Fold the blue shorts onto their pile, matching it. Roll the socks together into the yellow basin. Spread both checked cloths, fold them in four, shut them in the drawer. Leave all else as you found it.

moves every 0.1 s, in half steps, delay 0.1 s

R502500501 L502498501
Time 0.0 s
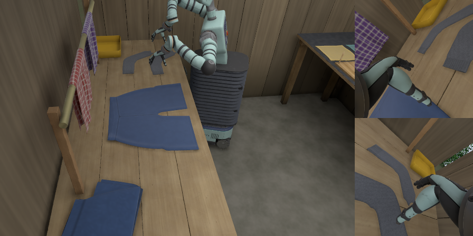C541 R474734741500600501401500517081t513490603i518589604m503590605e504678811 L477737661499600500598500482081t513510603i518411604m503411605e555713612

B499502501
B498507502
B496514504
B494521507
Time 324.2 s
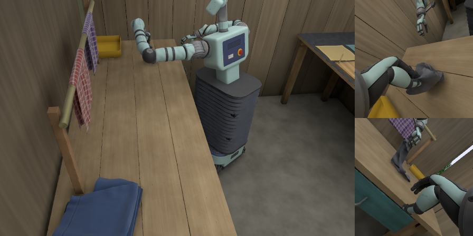C541 R526757772458591493411458486040t513513604i518566605m504566605e632726811 L454733717499600500458500409001t511470606i518457606m504456606e467708631

L494526453500496500500
L492524452498496499500
L492524452498494499500
L491524454500494500500
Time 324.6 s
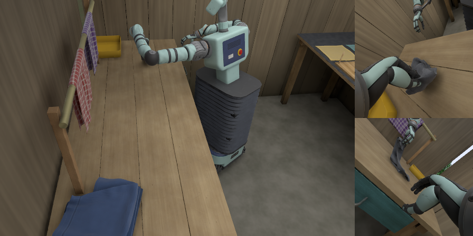C541 R526757772458591493411458486040t513513604i518566605m504566605e632726811 L452738707500600500462500408001t511470606i518457606m504456606e472705621

L491524454500496500500
L491524454
L489524453500498500500
L489526453
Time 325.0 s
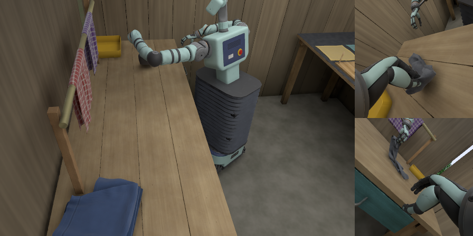C541 R526757772458591493411458486040t513513604i518566605m504566605e632726811 L449744697500600500464500407001t511470606i518457606m504456606e476704614

L489524453499498502500
L488524455
L487524454498498499500e514514478
L487524454
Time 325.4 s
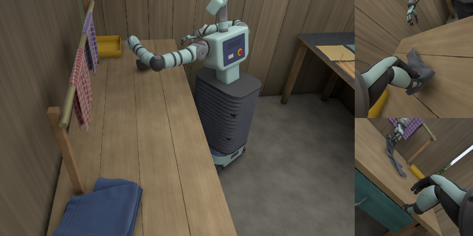C541 R526757772458591493411458486040t513513604i518566605m504566605e632726811 L446749687500600501465500406001t511470606i518457606m504456606e480709608

L487522454500498500500
L485522453
L485524453499498502500
L486522456497496501500
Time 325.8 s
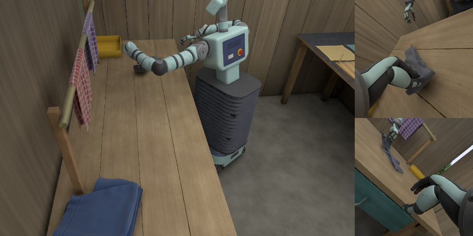C541 R526757772458591493411458486040t513513604i518566605m504566605e632726811 L442755677500600501467501406001t511470606i518457606m504456606e484714604

L489516466
L493512476
L496506486500500500500i497526485
hold
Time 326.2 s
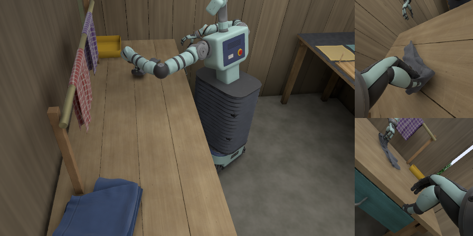C541 R526757772458591493411458486040t513513604i518566605m504566605e632726811 L440758670500600500468500405001t511470606i518457606m504456606e485716603

hold
hold
L503498499
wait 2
L504498502495500502500
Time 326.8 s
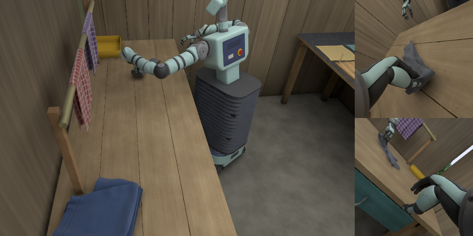C541 R526757772458591493411458486040t513513604i518566605m504566605e632726811 L440758670500600500468500405001t511470606i518457606m504456606e485716603

L503496504488500505500
L503494506480498507500
L506492510476498507500
L505494512475498509500
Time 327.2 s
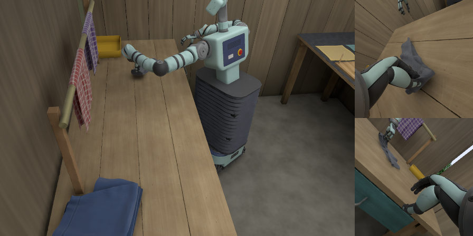C541 R526757772458591493411458486040t513513604i518566605m504566605e632726811 L440757671496599486469486406001t511470606i518457606m504456606e483709605

L505496512474498511500
L507498513473500508500
L506500515473500508500
L506502515475498509500e482440540
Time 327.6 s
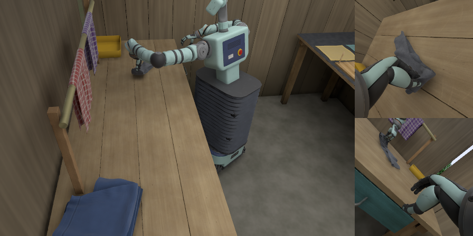C541 R526757772458591493410458486040t513513604i518566605m504566605e632726811 L440757673489593466471464411001t511470606i518457606m504456606e479697611

L507504513475498509500e480484532
L506504510473500508500e478526524
L506510515473502508500
L505512519473500508500
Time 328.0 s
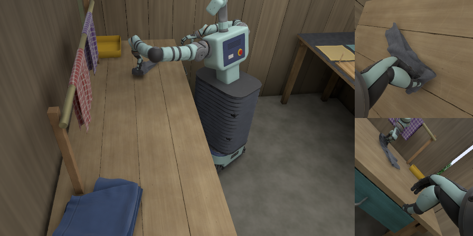C541 R526757772458591493410458486040t513513604i518566605m504566605e632726811 L441758676484584448475446420001t511471606i518458606m504456606e474700618

L507510520473500508500
L508510518475500509500
L508512518475502509500
L507514520477502508500
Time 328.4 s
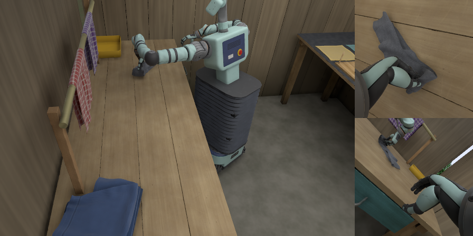C541 R526757772458591493411458486040t513513604i518566605m504566605e632726811 L442760680479571432478429433001t511471606i518458605m504456606e469709626

L505516519480500507500
L507518520480500507500
L507518520480500507500
L506516517484500505500
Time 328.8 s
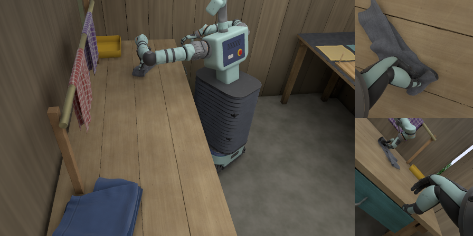C541 R526757772458591493411458486040t513513604i518566605m504566605e632726811 L443764684475558422483418445001t511471606i518458605m504456606e465714636

L505512512489500503500
L504506505494500503500
hold
hold
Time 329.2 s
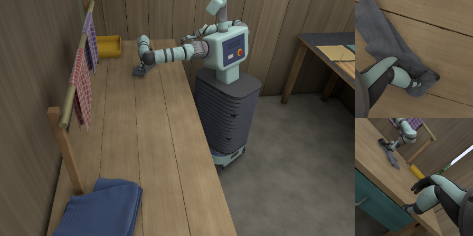C541 R526757772458591493411458486040t513513604i518566605m504566605e632726811 L444765686474553419485415450001t511471606i518458605m504456606e464715640

hold
hold
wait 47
L503500506500502500500
L505500512
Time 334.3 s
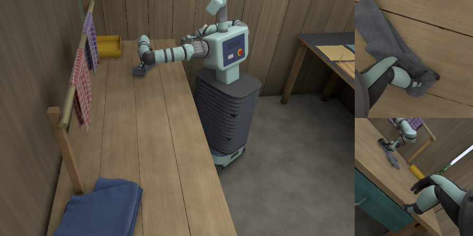C541 R526757772458591493411458486040t513513604i518566605m504566605e632726811 L444765686474553419484415449001t511471606i518458605m504456606e464715640

L506500515500502500500
L505500512
L503500506500502500500
hold
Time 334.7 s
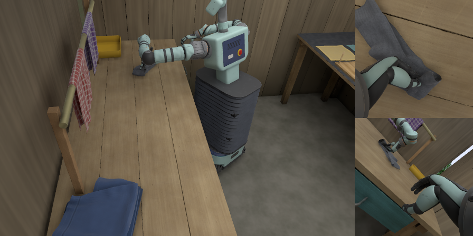C541 R526757772458591493411458486040t513513604i518566605m504566605e632726811 L444765689473553420483415450001t511471606i518458605m504456606e464716642

hold
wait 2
L502496501t507458476
L502494501t505469485i498515492m500507495
L502494501t503492496i500496499m499493499
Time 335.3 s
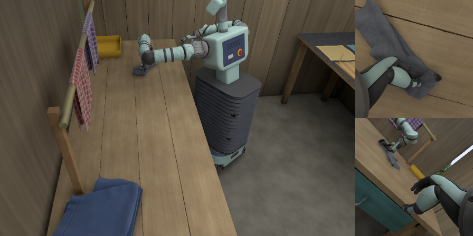C541 R526757772458591493411458486040t513513604i518566605m504566605e632726811 L444765689473553420483415450001t511471606i518458605m504456605e464716642

L502494501t502510498i500482500m499487499
L502494501t502514499i499481500m499485500
L504494502t501517500i499482499m500487500
L504494502t500508500i500493499m500493500
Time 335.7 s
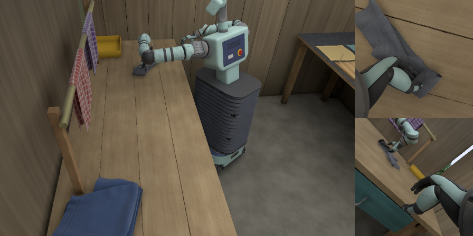C541 R526757772458591493411458486040t513513604i518566605m504566605e632726811 L445764689473553420483415450030t513482604i518439605m503440605e464715643

L502494501t500502500i500499500m500498500
L502494501i500502501
L502494501
Lt500499500i500501500
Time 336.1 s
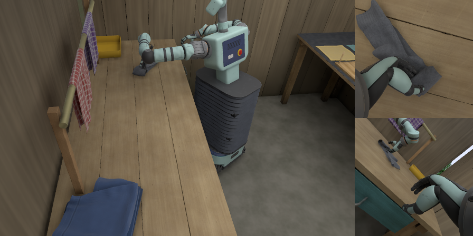C541 R526757772458591493411458486040t513513604i518566605m504566605e632726811 L445762690473553420483415450033t513484604i518438606m503438605e463714643

hold
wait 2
L504498509
L508494518
L509490521505500498500
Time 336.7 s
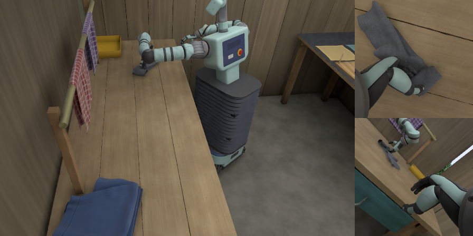C541 R526757772458591493411458486040t513513604i518566605m504566605e632726811 L445762691473553420483415450032t513483604i518438605m503438605e463714645

L508486518514500496500
L508482511520502493500
L504478505526502489500
L502476501531502490500
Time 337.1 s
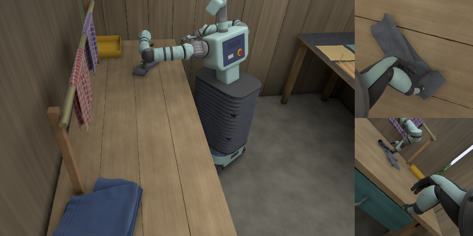C541 R526757772458591493411458486040t513513604i518566605m504566605e632726811 L447759695475563427479422441032t513483604i518438605m503438605e464713642

L501478498531502490500
L499480493529502489500e513500459
L499484490529500489500
L498486487531500490500
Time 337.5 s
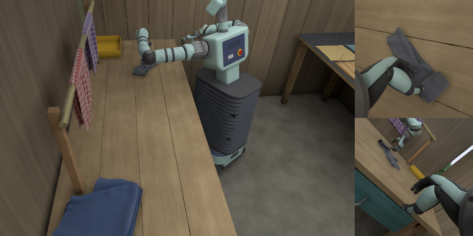C541 R526757772458591493411458486040t513513604i518566605m504566605e632726811 L447755695480580443472440425032t513483604i518438605m503438605e466712633

L497488485530502491500
L495488479528502490500
L495488477529502489500
L492490473529502489500
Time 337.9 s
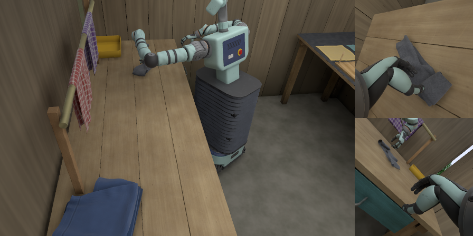C541 R526757772458591493411458486040t513513604i518566605m504566605e632726811 L446753692486592463467461414032t513483604i518438605m503438605e471711622

L493492471528502490500
L494496474523500492500
L495498481516500493500
L499498490
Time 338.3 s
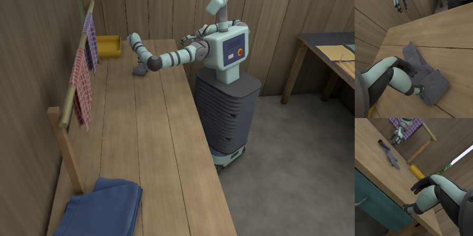C541 R526757772458591493411458486040t513513604i518566605m504566605e632726811 L444752687493598482464480409032t513483604i518438605m503438605e476713615

L502500496503500499500
hold
hold
hold
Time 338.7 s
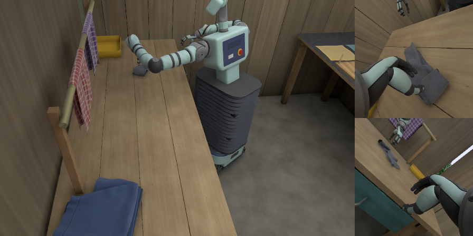C541 R526757772458591493411458486040t513513604i518566605m504566605e632726811 L444752687494599484464483408032t513483604i518438605m503438605e476713614

hold
hold
L503498499
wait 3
L499500490505498498500t500506500i500494500m500494500
L495502479513496498500t500507500i500493500m500493500
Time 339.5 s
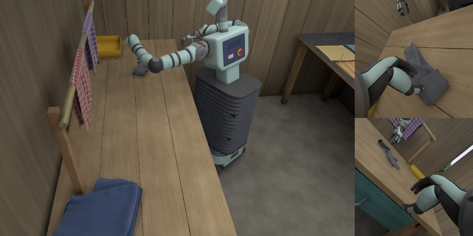C541 R526757772458591493411458486040t513513604i518566605m504566605e632726811 L444751686494599486465485408035t513484604i518437605m503437605e477714613

L494506469519494495500
L491508463525492491500
L490512465528490490500
L492516473527490492500
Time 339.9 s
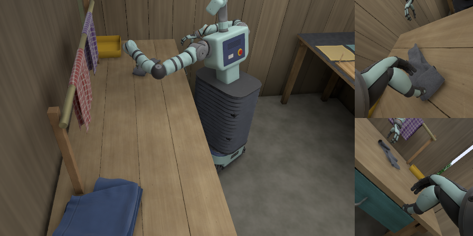C541 R526757772458591493411458486040t513513604i518566605m504566605e632726811 L442753680501600504470504405046t513490604i518432605m503431605e482724607

L496520482524490493500
L500522488525492491500
L499528493524496493500
L500532496523500495500
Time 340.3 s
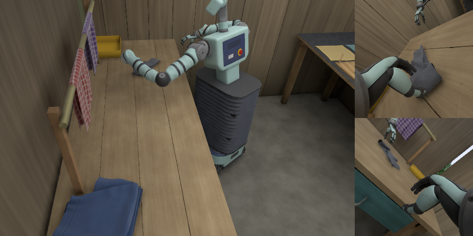C541 R526757772458591493411458486040t513513604i518566605m504566605e632726811 L441758678506597523476524406046t513490604i518432605m503431605e488735605

L503528499519500495500
L503522499513500498500
L503512499507500499500
hold
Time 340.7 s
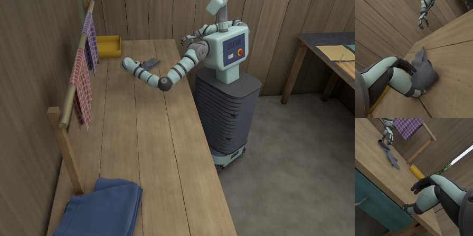C541 R526757772458591493411458486040t513513604i518566605m504566605e632726811 L441763678508594533476534409046t513490604i518432605m503431605e491741607

hold
L501504503500500500500
L503508504503500499500
L503510504505500498500
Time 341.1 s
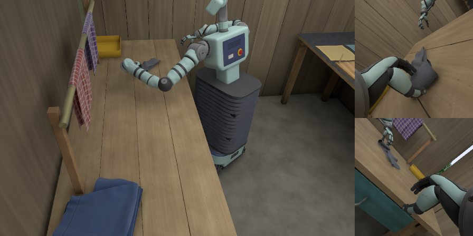C541 R526757772458591493411458486040t513513604i518566605m504566605e632726811 L441764678509594534477535409046t513490604i518432605m503431605e491742607

L503510506
L503510506504500500500
L503508504504500500500
L504506502503500499500
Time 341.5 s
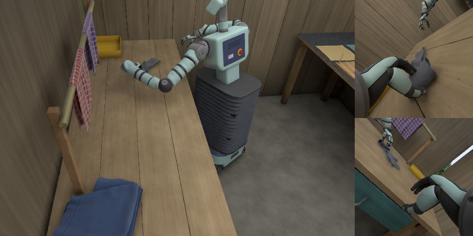C541 R526757772458591493411458486040t513513604i518566605m504566605e632726811 L441766680509592538477539411046t513490604i518432605m503431605e491745608

hold
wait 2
L502500501t500494500i500505500m500505500
L501500503
L503502504i500505500m500505500
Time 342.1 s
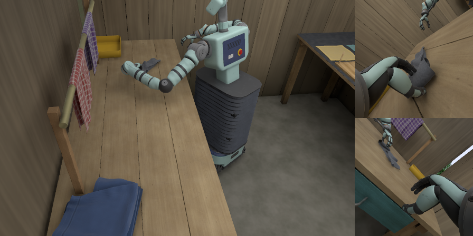C541 R526757772458591493411458486040t513513604i518566605m504566605e632726811 L442767680510592538477539411041t513487604i518434605m503434605e491745609

L503502504t500496500i500505500m500504500
L503500504t500497500i500505500m500504500
L503500504t500497500i500505500m500504500
L503500504t500497500i500505500m500504500
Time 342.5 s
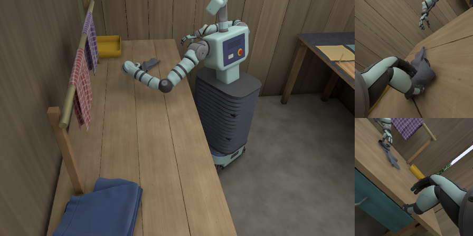C541 R526757772458591493411458486040t513513604i518566605m504566605e632726811 L442767681510592538477539411031t513483604i518440605m503439605e491746609

L504500505t500496500i500505500m500504500
L504498505i500505500m500504500
L503498504t499496500i500505500m500504500
L503498504t499496500i500506500m500504500
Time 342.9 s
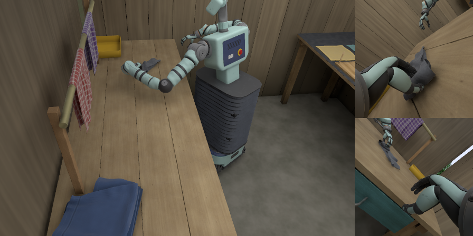C541 R526757772458591493411458486040t513513604i518566605m504566605e632726811 L442767682510592538477539411022t513480604i518445605m503444605e491746609

L503498504t500496500i500506500m500504500
L503498504t500496500i500506500m500505500
L503498504t500495500i500507499m500505500
L503496504t500495500i500508499m500505500
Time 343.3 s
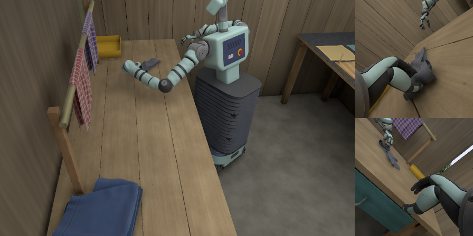C541 R526757772458591493411458486040t513513604i518566605m504566605e632726811 L442767683510592538477539411014t513476605i518451606m503449605e491746610

Lt500494500i500507499m500505500
L502498501t500493500i500507499m500505500
L504498502t500497499i500508498m500506500
Li499504499m500507499
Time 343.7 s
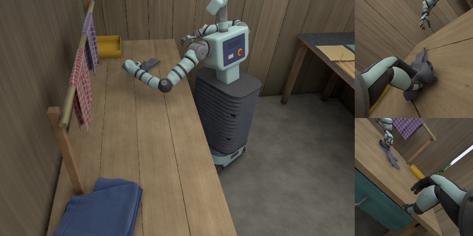C541 R526757772458591493411458486040t513513604i518566605m504566605e632726811 L442766684510592538477539411009t513475606i518454607m503453606e491746610

Lm500507499
L501500498t500493499i499504499m500504499
Lt501479494i499513495m501506496
Lt503466486i498522489m501510493
